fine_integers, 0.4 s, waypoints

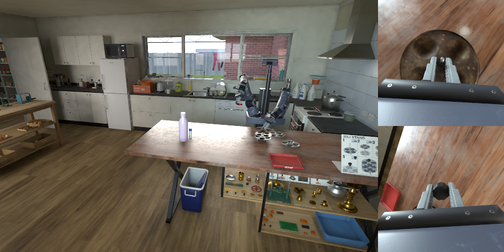R 498 -404 359, 55 -26 -80, -80 -46 -40, 30. L 644 -118 134, 35 -58 -74, -86 -52 1, 17. Base. Camera 2769 -566 894, -93 -15 -34, -16 99 0
49802,-40427,35868,-24278,15835,-9629,3006,64429,-11829,13396,22962,-12902,8889,1732,0,0,0

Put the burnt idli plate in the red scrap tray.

49764,-40414,35894,-24275,15833,-9632,6,64306,-11216,21312,22993,-12795,9031,34,8,-6,0
